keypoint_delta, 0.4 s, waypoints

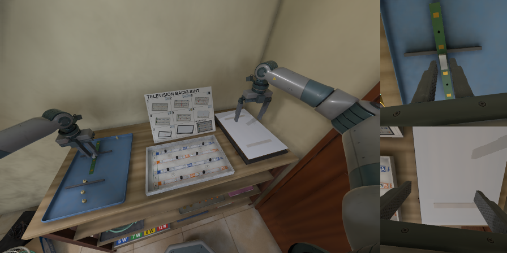R 328 436 571, 0 100 0, 99 0 14, 128. L -533 569 423, -2 100 8, 95 -1 30, 26. Base. Camera 610, 0 66 75, 100 0 0

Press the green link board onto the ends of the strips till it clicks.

R500500500500500500500501500 L500513500500501500500501500 B500500500
